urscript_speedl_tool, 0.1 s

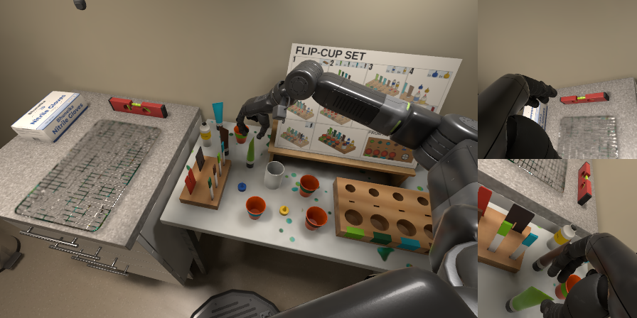R 40 457 477, -2 100 0, -90 -2 43, 28, tips 15 25 124, 24 68 125, 7 69 125, -10 40 66, -21 39 60. L -261 106 455, 0 100 0, 29 0 -96, 96, tips 15 12 123, 21 -106 124, 4 -106 125, -13 -107 122, -28 -104 102. Base. Head -17 50. Camera 619, 0 77 64, 100 0 0

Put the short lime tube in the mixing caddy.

speedl(in_tool([-0.011, 0.007, 0.084, -0.04, -0.06, -0.09]), a=5) # right
rq_move(181) # right
set_thumb([0.000, 0.000, 0.000]) # right
set_index([0.000, 0.000, 0.000]) # right
set_middle([0.000, 0.000, 0.000]) # right
set_ring([0.000, 0.000, 0.000]) # right
set_little([0.000, 0.000, 0.000]) # right
speedl(in_tool([0.000, 0.000, 0.000, 0.00, 0.00, 0.00]), a=5) # left
rq_move(0) # left
set_thumb([0.000, 0.000, 0.000]) # left
set_index([0.000, 0.000, 0.000]) # left
set_middle([0.000, 0.000, 0.000]) # left
set_ring([0.000, 0.000, 0.000]) # left
set_little([0.000, 0.000, 0.000]) # left
set_base([0.000, 0.000, 0.00])
set_head([0.00, 0.00])
